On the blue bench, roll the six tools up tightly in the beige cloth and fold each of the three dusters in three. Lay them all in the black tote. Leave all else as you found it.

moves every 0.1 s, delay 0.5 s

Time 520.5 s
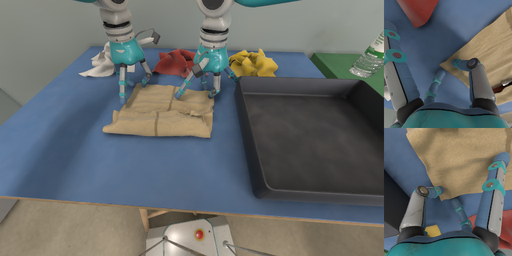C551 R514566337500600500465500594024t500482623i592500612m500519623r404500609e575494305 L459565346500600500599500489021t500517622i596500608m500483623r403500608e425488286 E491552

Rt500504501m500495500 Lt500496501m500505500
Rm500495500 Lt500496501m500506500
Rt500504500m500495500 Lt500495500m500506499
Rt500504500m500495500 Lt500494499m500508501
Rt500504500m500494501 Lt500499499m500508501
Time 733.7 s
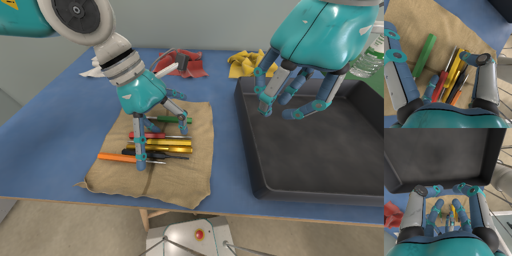C551 R534539293498600500420499441029t500479623i521500623m500521623r479500623e605471302 L488561299539591486585459468060t500537623i596500608m500463624r404500609e403495277 E491552

R462503496e460507513 L472482496500492504500t500497499i500500501m500505499
R459503495500499500500 L462485493501489505500t500492497i497500503m500512496r501500501
R459503495 L456487492500487507500t500498499i499500500m500503499r499500499
R460503495 L454488491500486507500t500493498i499500501m500508497r501500500
R460503495501499500500 L454488491500486507500t500501502i502500498m500498502r499500499e467479480
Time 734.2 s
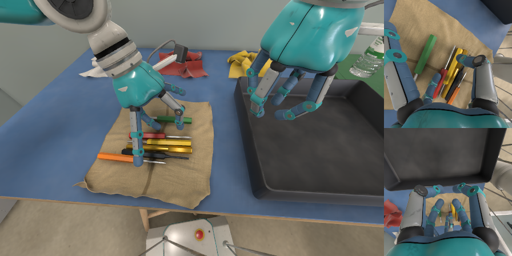C551 R527540293499600500420499440029t500479623i521500623m500521623r479500623e597473306 L484554299537592487587461471036t500524623i596500608m500475623r404500609e400491278 E491552

R459504495 L454488491500486507500t500499500i502500498m500503499r499500499
R459505495500499500500 L454488491500486507500t500503502i502500498m500496502
R460507495 L454491491500488507500i503500497m500498501r497500497
R461510495 L454494491500489507500
R462512495 L454496491499490507500r497500497
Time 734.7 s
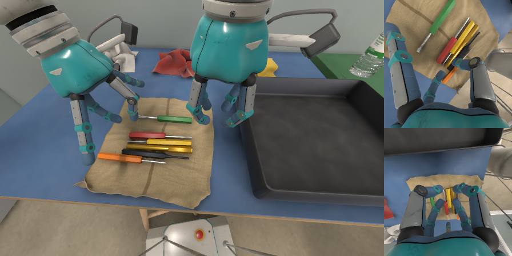C551 R507542291500600500421500439029t500479623i521500623m500521623r479500623e573477310 L463548296529595495595470490020t500517621i594500611m500483621r406500611e382481269 E491552

R463513495 L453498491499491507500i502500498
R463514495500499500500 L453499491499492507500
R463514496 L454499491499492507500
R465513496 L457499491499492507500e489485477
R469511496 L462499492499493506500e491486479
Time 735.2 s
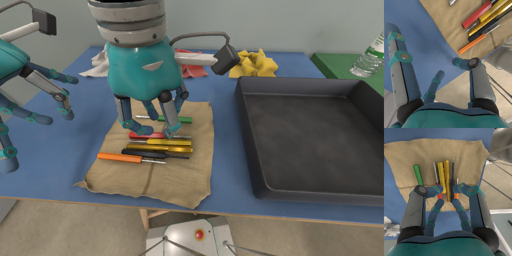C551 R484547289500600500422500438029t500479623i521500623m500521623r479500623e551482306 L437544291517599501598483514025t500520623i594500611m500481623r406500611e367471254 E491552

R477508497 L471499495499495504500i502500498e494492484
R488504498 L480499496500496503500e496494490
L490499498500498502500
R500499500 Li502500498
L500499499
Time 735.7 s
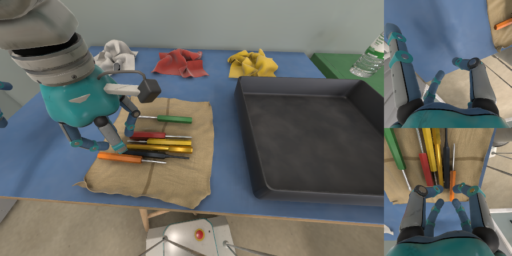C551 R462555287500600500422500437029t500479623i521500623m500521623r479500623e532486296 L410543287503600500595497530026t500520623i593500611m500481623r406500611e360463240 E491552

Li502500498
Li506500495r498500498
Lt500507503i503500498m500492503r501500501
Lt500523505i495500504m500475506r508500506
Lt500538503i485500510m500460503r514500509
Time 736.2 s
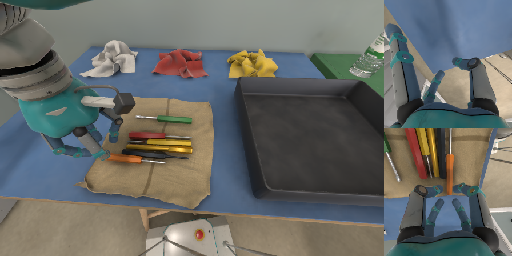C551 R459557287500600501422500437029t500479623i521500623m500521623r479500623e529487294 L404544286500600500594500534026t500520623i592500612m500481623r406500611e359462237 E491552

Lt500539499i480500512m500459499r517500510
Lt500531495i484500508m500467495r514500507
Lr509500504
Lt500509497
hold
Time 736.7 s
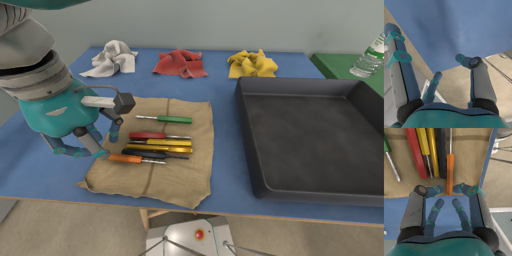C551 R459557287500600501422500437029t500479623i521500623m500521623r479500623e529487294 L404544286500600500594500534067t500541628i589500615m500460628r413500616e359462237 E491552

R501498500t500498500i502500500m500502500r498500500 Lt500497499i496500500m500503499r505500500
R504497502 L503499500500499500500t500488499i488500500m500512499r513500500
R508495505r498500500 L505499500500498500500t500488500i488500500r512500500
R512493508 L508499500500496500500t500490500i489500500m500510500r511500500
R515491510 L510500500500495500500t500493500i489500500m500511500r511500500
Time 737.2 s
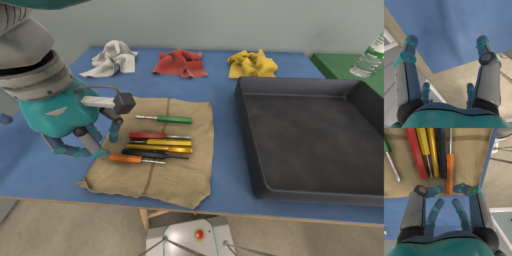C551 R459557287500600501422500437029t500479623i521500623m500521623r479500623e529487294 L404544286500600500594500534126t500573623i572500623m500428624r427500623e359462237 E491552

R517493512 L510500501500494500500t500494500i489500500m500512500r512500500
R518496514 L510500501500494500500t500495500i489500500m500511500r511500500
R517499514 L511500500500494501500t500495500i489500500m500511500r511500500
R516501514 L511499500500494501500t500493500i489500500m500512500r512500500
R516502515 L511499500500494500500t500492500i488500500m500512500r512500500
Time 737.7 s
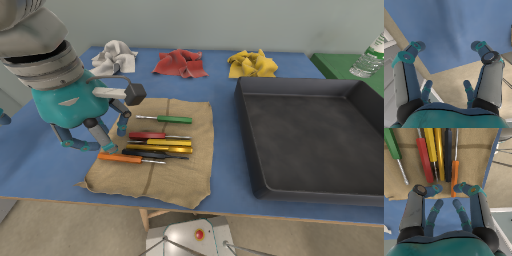C551 R464555291500600501422500437033t500477623i523500623m500523623r477500623e534486298 L407544286500600500592500539102t500558623i557500623m500442623r443500623e359463239 E491552

R517502515 L510500500500494500500t500491500i488500500m500512500r512500500
R516502514 L510501500500494500500t500491500i488500500m500512500r512500500
R516502515e516498506 L510500500500494500500t500489500i487500500m500513500r513500500
R516503515499500501500e516497506 L511500499500495500500t500488500i487500500m500512500r512500500
R516502514e515499505 L511500499500495500500t500488500i494500500m500506500r506500500
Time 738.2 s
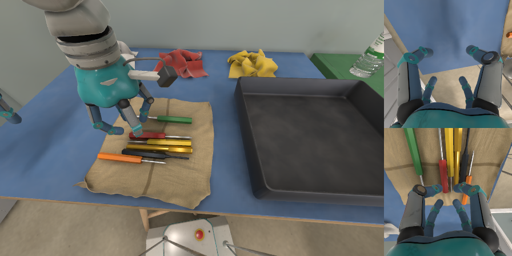C551 R474555299500600500422500437033t500477623i523500623m500523623r477500623e543485303 L413545286500600500587500549075t500548623i541500623m500460623r460500623e361466243 E491552

R515502513 L509500499500495500500t500487500i495500500m500505500r505500500
R513501512 L508500499501496500500t500497500i496500499m500504499r504500499
R510500509 L507500499501497500500t500495498i489500496m500511496r511500496
R507500506 L505500499500497500500t500498499i498500499m500502499r502500499
R504500503 Lt500492498i493500497m500507497r507500497
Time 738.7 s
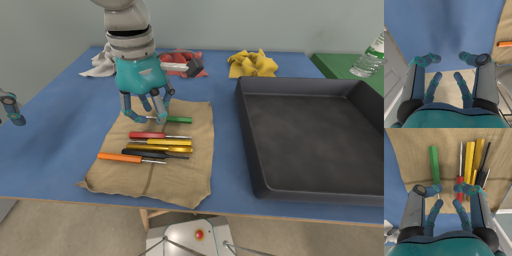C551 R484557308499600499422499437033t500477623i523500623m500523623r477500623e553485306 L419546287500600499581501559040t500530623i524500624m500476624r477500624e363469247 E491552

Lt500499501i504500502m500496502r495500502
L500499499t500499500i499500500m500501500r501500500
Lt500495498i493500497m500507497r506500497
Lt500499501i503500501m500497501r497500501
R500501499 Lt500500501m500495502r495500502
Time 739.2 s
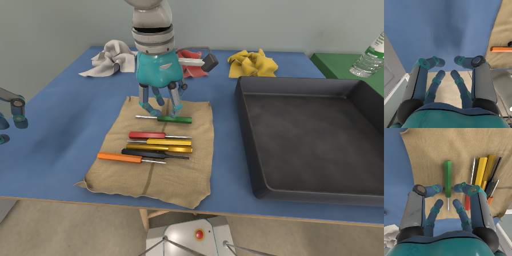C551 R488557312499600499422499437033t500477623i523500623m500523623r477500623e557485307 L422546287500600500577500563024t500522622i516500621m500484621r484500621e364470249 E491552

R499503499500499500500
R499506499
R499508499
R499508499 Li501500500
R500508499
R500508499
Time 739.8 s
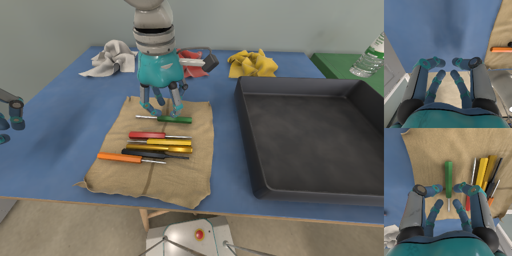C551 R488558312499600499422499437033t500477623i523500623m500523623r477500623e557485306 L422546287500600500577500563026t500521623i519500622m500481623r481500623e364470249 E491552

R500507499
R500505499
R500503499
hold
hold
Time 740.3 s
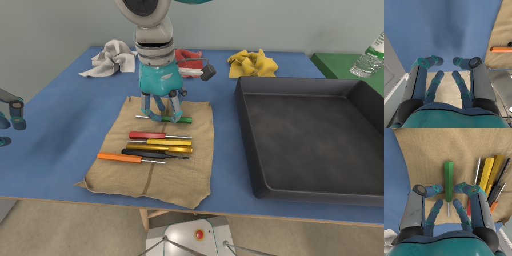C551 R487563312500600499423499436033t500477623i523500623m500523623r477500623e556488305 L422546287500600500578500563028t500521623i521500623m500479623r479500623e364470249 E491552

hold
Rt500505500i495500500m500495500r505500500
hold
R500499500t500505500i495500500m500495500
Rt500505500i494500500m500494500r505500500
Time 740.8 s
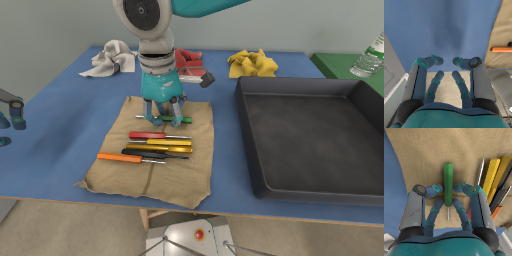C551 R487566312500600499423499436033t500477623i523500623m500523623r477500623e555489305 L422546287500600500578500563028t500521623i521500623m500479623r479500623e364470249 E491552

Rt500501499i498500499m500498499r501500499
Rt500507497i489500495m500489495r510500496
Rt500508497i489500495m500489495r510500496
hold
hold
hold
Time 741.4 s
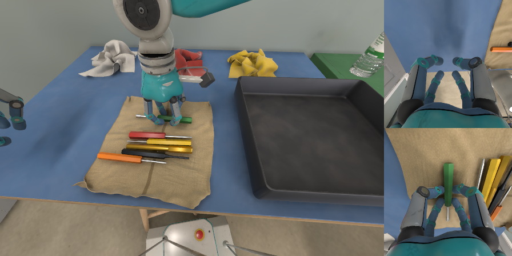C551 R487565312499600499423499436023t500482624i519500624m500518624r481500624e555489305 L422546287500600500577500563028t500521623i521500623m500479623r479500623e364470249 E491552

Rt500506497
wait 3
R500497499
R500495499
R500491499
R501488498i490500496m500490496r509500496
R501488495t500507497i489500495m500489495r511500495
R500490493i488500494m500488494r512500494
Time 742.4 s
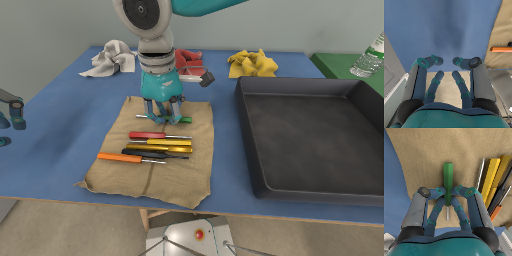C551 R487565312499600499423499436017t500485623i516500622m500515622r484500622e555489305 L422546287500600500578500563028t500521623i521500623m500479623r479500623e364470249 E491552

R500492492t500508496i487500493m500487493r513500493
R500493492t500509495i485500492m500485492r515500492
R501494494
R501495496t500510495i483500490m500483490r517500491
R500497498t500510495i482500489m500481489r518500490
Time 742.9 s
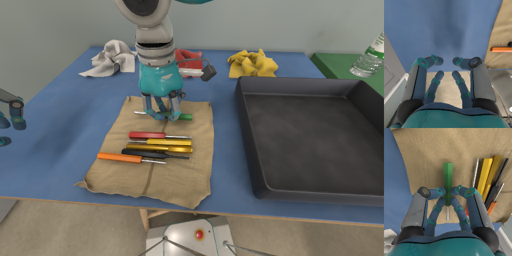C551 R487560310499600499423499436016t500485622i515500623m500515623r484500622e556487306 L422546287500600500578500563028t500521623i521500623m500479623r479500623e364470249 E491552

Rt500511494i480500488m500480488r519500489
Rt500512494i479500487m500479487r520500488
Rm500478486r522501487
R500499498
R500499494500499500500
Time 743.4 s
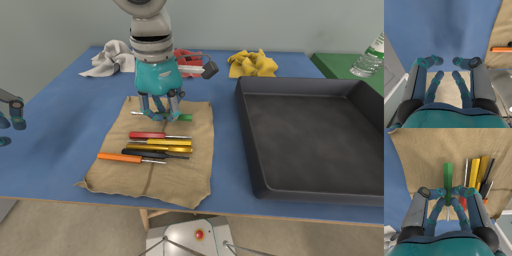C551 R487558308499600499423499437015t500486622i515500623m500515623r485500622e557486306 L422546287500600500578500563028t500521623i521500623m500479623r479500623e364470249 E491552

R500498490i478501487m500478487r521501488
R500498485501499500500
R500499480501498500500
R500499478500498500500i478501486m500478486r521501487
R500499479500498500500
R500501481
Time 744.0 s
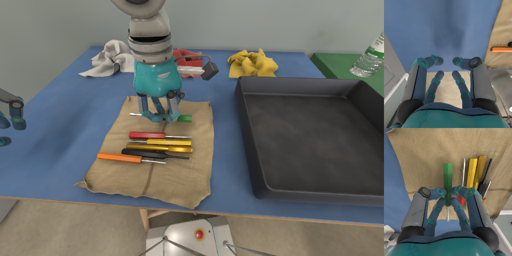C551 R487558305499600499423499436015t500486622i515500623m500515623r485500622e557486306 L422546287500600500577500563028t500521623i521500623m500479623r479500623e364470249 E491552

R500504484
R500506490
R500506495i478501486r521501487
Ri478501486r521501487
Ri478501486r521501487
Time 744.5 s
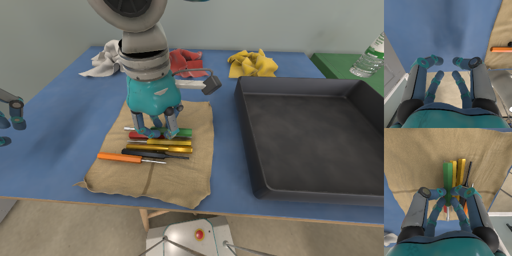C551 R487559294499600500425499433015t500486622i515500623m500515623r485500622e556488305 L422546287500600500578500563028t500521623i521500623m500479623r479500623e364470249 E491552

R500499500t500511494i478502486r521502487
Ri478502486r521502487
Ri478502486r521502487
Ri478502486r521502487
R500499499i478502486r521502487
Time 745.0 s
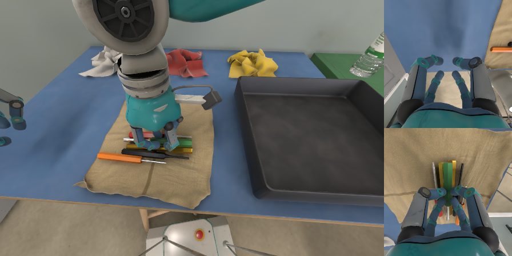C551 R487561292499600500425499433015t500486622i515500623m500515623r485500622e555489305 L422546287500600500578500563028t500521623i521500623m500479623r479500623e364470249 E491552

R500500499i478502486r521502487
Rt500511495i478502486r521502487
R500500500i478502486r521502487
Ri478502486r521502487
Ri478502486r522502487
R500499499i478502486r522502487
Ri477502486r521502487
Ri477502485r521502487
Ri477502485r521502487
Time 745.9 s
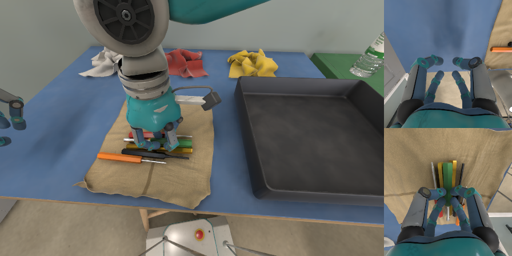C551 R487562292499600500425499433015t500486622i515500623m500515623r485500622e555490305 L422546287500600500578500563028t500521623i521500623m500479623r479500623e364470249 E491552

Ri477503485r522503487
Ri477503485r522503487
Rt500505498i488501494m500488494r512501494
Rt500500499i499500500m500499500r501500500
Rt500499500i502500500m500502500r498500500
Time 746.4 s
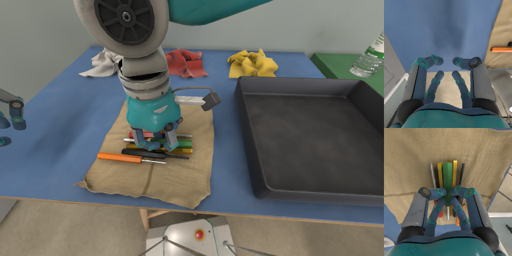C551 R487562292499600500425499433015t500486622i515500623m500515623r485500622e555490304 L422546287500600500578500563028t500521623i521500623m500479623r479500623e364470249 E491552

Rt500497500i503500500m500503500r497500500
Rt500497500i503500500m500503500r497500500
Rr497500500
Ri502500500m500502500r499500500
Rt500498500i502500500m500502500r499500500
Rr499500500
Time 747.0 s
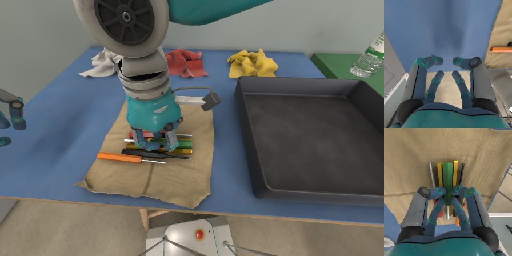C551 R487562292499600500425499433019t500484623i516500623m500516623r483500623e555490305 L422546287500600500578500563028t500521623i521500623m500479623r479500623e364470249 E491552

hold
Rt500499501
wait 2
R501492499 L506499499
R502485499 L512500499
R508482498500504500500e507488505 L518501499
R516481496500508499500 L522502498
R523482494500512499500 L524502498
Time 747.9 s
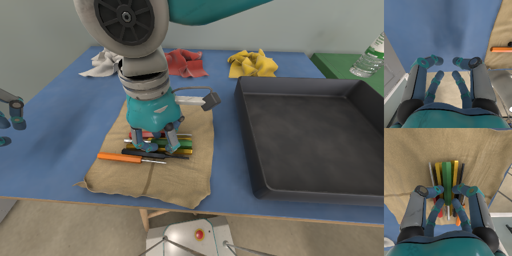C551 R487562292499600500425499433027t500480623i520500623m500520623r480500623e555490305 L422546287500600500578500563028t500521623i521500623m500479623r479500623e364470249 E491552

R527484492500515500500 L525503498
R528485492500516500500 L525503498
R528485492500516500500 L525503498
R527487491500516499500 L524504498e516509517
R526489490500516500500 L523506498
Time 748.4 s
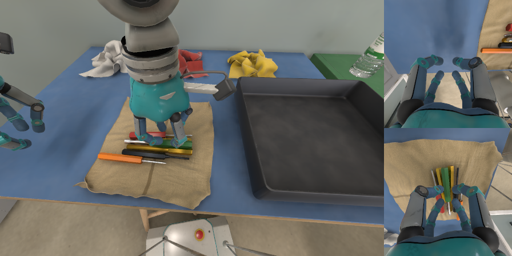C551 R493554290500600500418500442027t500480623i520500623m500520623r480500623e561485307 L432548286500600500578500563028t500521623i521500623m500479623r479500623e369475256 E491552

R525491489500517500500 L522509498
R524491489500517499500 L521511498
R522492489500515499500 L519511498
R519493491500514500500 L517509498
R515495493500511500500 L514507499
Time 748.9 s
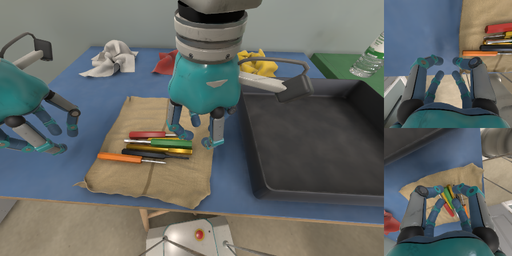C551 R508546286499600500405499470027t500480623i520500623m500520623r480500623e576483308 L445551286499600500577500563028t500521623i521500623m500479623r479500623e378481266 E491552

R511496494500507500500 L510504499
R505497496500504500500 L504501499
L501500499
hold
hold
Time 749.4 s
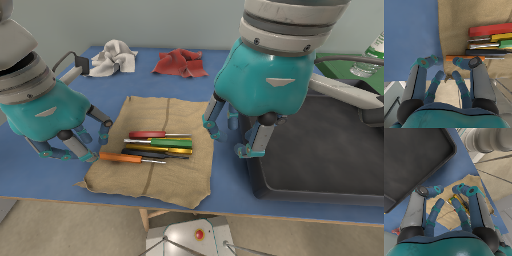C551 R519543280499600500400499497027t500480623i520500623m500520623r480500623e586483307 L455557285499600500577501563028t500521623i521500623m500479623r479500623e387488270 E491552

L500500499
L499502499
L499505500
L499507500
L499508499
L499507500
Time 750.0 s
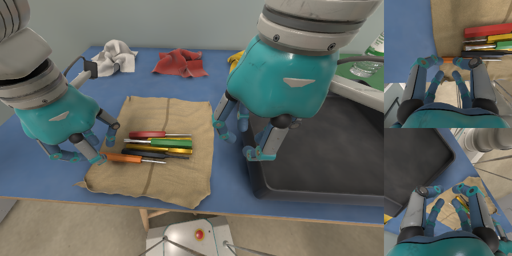C551 R520542280499600500400499501027t500480623i520500623m500520623r480500623e587483306 L456557285499600500577500563028t500521623i521500623m500479623r479500623e388489271 E491552

L499506500
L500506499
L500505499
L500503500
hold
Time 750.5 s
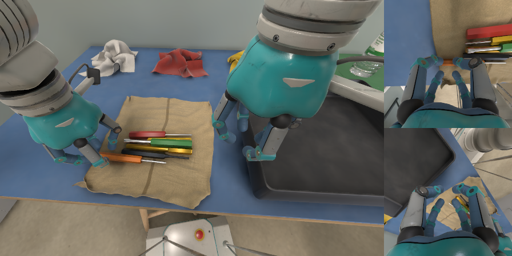C551 R520542280499600500400499501027t500480623i520500623m500520623r480500623e587483306 L456561285500600500577500563028t500521623i521500623m500479623r479500623e388491270 E491552

hold
hold
hold
Lt500495500i495500500m500505500r505500500
hold
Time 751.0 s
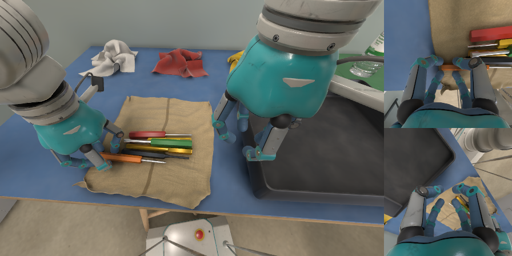C551 R520542280499600500400499501027t500480623i520500623m500520623r480500623e587483306 L455565285499600500577500563028t500521623i521500623m500479623r479500623e388492269 E491552

Lt500495500i495500500m500505500r505500500
Lt500501500i495500500m500501500r501500500
L500499499t500495498i494500497m500507497r507500497
Lt500488494i484500492m500518491r518500491
Lt500482490i476500485m500526484r526500484
Lt500488494i484500491m500518491r517500491
Lt500494497i490500495m500510495r510500495
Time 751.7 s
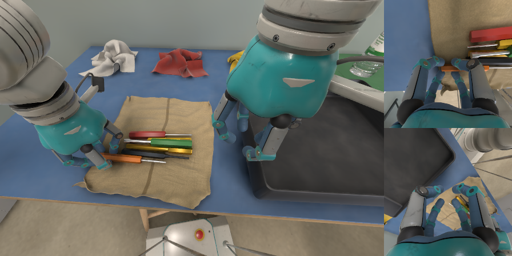C551 R520542280499600500400499501027t500480623i520500623m500520623r480500623e587483306 L455564285499600500577500563022t500518624i518500624m500482624r482500624e388492270 E491552

Lt500494497i489500494m500511494r512500494
Lt500493497m500512494
hold
hold
hold
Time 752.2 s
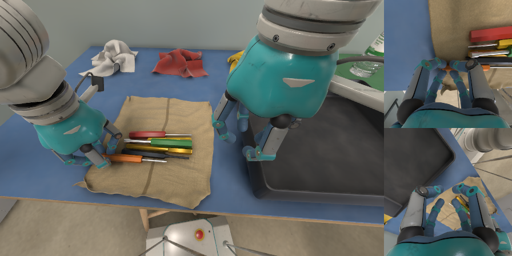C551 R520542280499600500400499501027t500480623i520500623m500520623r480500623e587483306 L455564285499600500577500563013t500514621i513500622m500487622r486500622e388492270 E491552

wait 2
L500498499
L500497498
L499494498
L499492498t500491495i487500493m500514493r514500492
L500491498t500490495i486500493m500515492r515500492
L500491498t500489494i485500491m500516491r517500490
L500492499t500489494i483500491m500517490r518500490
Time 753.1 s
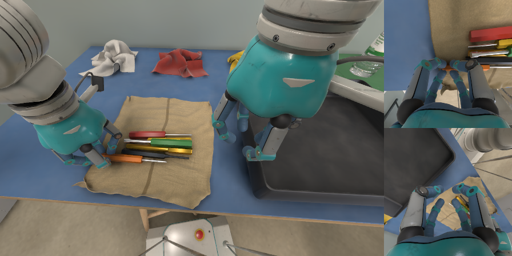C551 R520542280499600500400499501027t500480623i520500623m500520623r480500623e587483306 L455564285499600500577500563013t500514622i513500622m500487622r486500622e388492270 E491552

L500493499t500488493i482500489m500519489r519500488
L500494499
L500495499t500487492i480500487m500521487r521500486
Lt500486492i479500487m500522486r522500486
Li478500486r523500485
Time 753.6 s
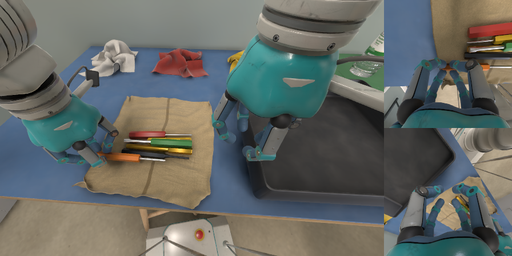C551 R520542280499600500400499501027t500480623i520500623m500520623r480500623e587483306 L455560284500600500577500563013t500513622i513500622m500487622r486500622e387490270 E491552

hold
hold
L502498499503500500500
L505498499507500500500
L507497500511500501500
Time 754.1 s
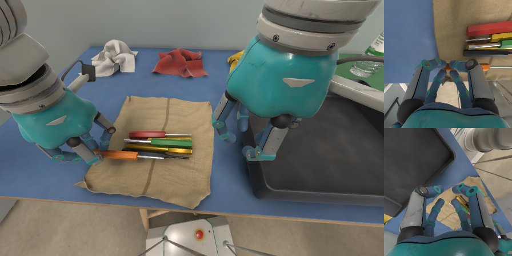C551 R520542280499600500400499501027t500480623i520500623m500520623r480500623e587483306 L455558284499600500577500563012t500513621i513500622m500487622r486500622e387489270 E491552

L509496500515500502500
L509495500516499501500e509505504
L510495501516499501500
L510495502514500501500
L511497502512500501500
L512498503507500501500
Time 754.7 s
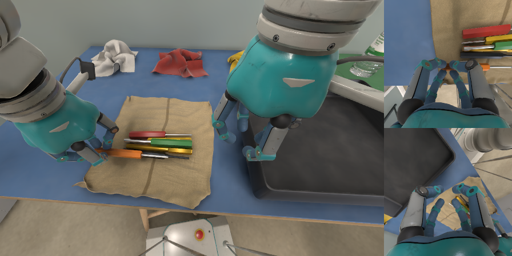C551 R520542280499600500400499501027t500480623i520500623m500520623r480500623e587483306 L458558285498598519577490562012t500513621i513500622m500487622r486500622e389491271 E491552

L512500505
L511502506
L509504504
L505504501
L501504500
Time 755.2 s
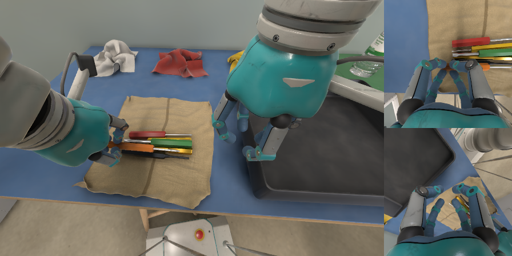C551 R520542280499600500400499501027t500480623i520500623m500520623r480500623e587483306 L464556287496592539577479560012t500513621i513500622m500487622r486500622e395495273 E491552

L500502499
L500500499
hold
hold
L500500500
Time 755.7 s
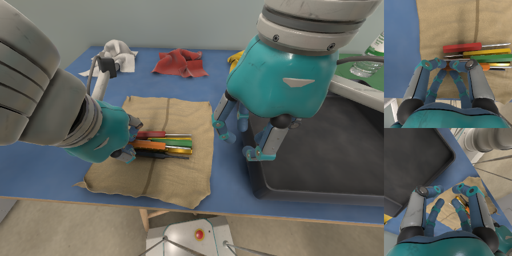C551 R520542280499600500400499501027t500480623i520500623m500520623r480500623e587483306 L467559289496592538577479560012t500513621i513500622m500487622r486500622e399497274 E491552

hold
L500500500
L500500500
hold
hold
hold
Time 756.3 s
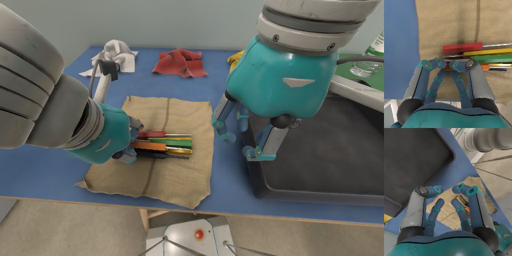C551 R520542280499600500400499501027t500480623i520500623m500520623r480500623e587483306 L467559289496592538577479560012t500513621i513500622m500487622r486500622e399497274 E491552

Lt500493496i488500494m500512493r513500493
Lt500499500i499500500m500501500r501500500
Lt500502500i502500500m500498500r498500500
Lt500503500i503500500m500497500r497500500
Li503500500m500497500
Lt500502500r498500500
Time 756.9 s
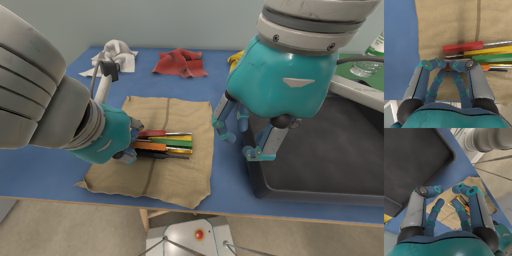C551 R520542280499600500400499501027t500480623i520500623m500520623r480500623e587483306 L467560289496592538577479560012t500513621i513500622m500487622r486500622e399497274 E491552

hold
hold
hold
Li501500500m500498500r499500500
Lt500501500i502500500
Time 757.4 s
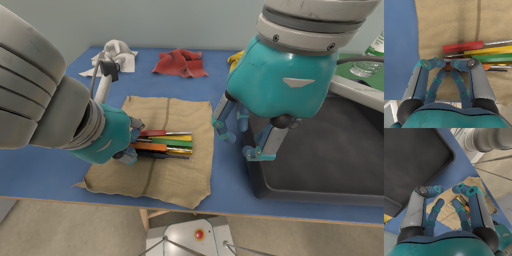C551 R520542280499600500400499501027t500480623i520500623m500520623r480500623e587483306 L467560289496592538577479560018t500516622i516500622m500484622r484500623e399497274 E491552

Lt500501501r499500500
Lt500502501m500498500r498500500
Lt500502501i502500501m500498501
Lt500502501
L500496499
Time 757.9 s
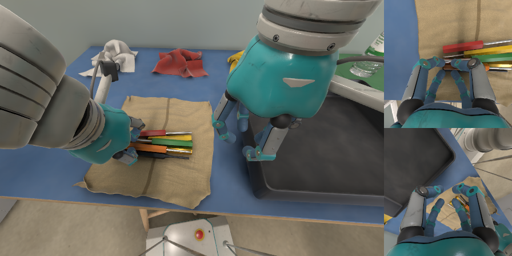C551 R520542280499600500400499501027t500480623i520500623m500520623r480500623e587483306 L467560289496592538577479560021t500517622i517500622m500483622r482500623e399497274 E491552

L499491498
L496486497
L492483495499501500500
L488484493495504500500
L484489492491508501500
L480492491489510501500
L478492490489510501500
